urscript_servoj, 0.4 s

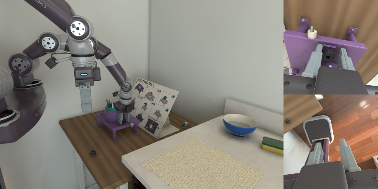R joints 10 -14 30 113 0 51 -10, 331 -232 377, -1 0 -100, 1 -100 0, 36. L joints -6 54 26 66 -15 39 -52, 517 174 108, -6 16 -98, -94 -34 0, 35. Torso joints 805. Base. Camera 345 -807 599, 26 91 -32, 96 -27 1
servoj([0.1667, -0.2372, 0.5250, 1.9675, 0.0042, 0.8898, -0.1752]) # right
rq_move(156) # right
servoj([-0.1128, 0.9463, 0.4495, 1.1543, -0.2535, 0.6835, -0.9076]) # left
rq_move(160) # left
set_torso([0.805])
set_base([0.000, 0.000, 0.0000])

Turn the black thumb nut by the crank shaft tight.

servoj([0.1639, -0.2351, 0.5249, 1.9656, 0.0040, 0.8901, -0.1722]) # right
servoj([-0.0557, 0.9631, 0.4393, 1.1378, -0.2522, 0.6892, -0.9685]) # left
rq_move(163) # left
set_base([0.000, 0.000, -0.0003])
